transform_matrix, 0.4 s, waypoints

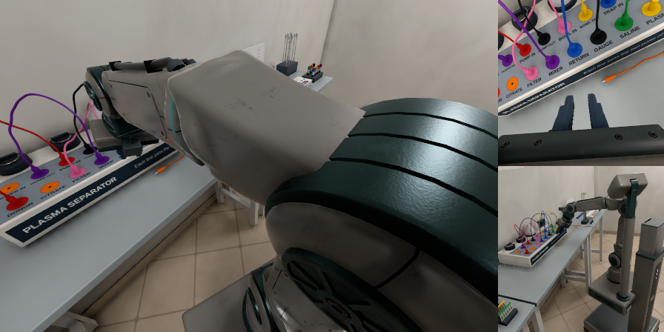R 457 188 152, 52 22 -82, 9 -97 -21, 21. Base. Camera -5 110 452, 64 -35 -69, -49 -87 0
matrix: 0.849 0.093 0.520 0.457 -0.030 -0.974 0.224 0.188 0.528 -0.206 -0.824 0.152; gripper: 0.021
base: 0.000 0.000 0.000

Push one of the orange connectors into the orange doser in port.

matrix: 0.843 -0.402 0.358 0.457 -0.465 -0.879 0.109 0.149 0.271 -0.258 -0.927 0.136
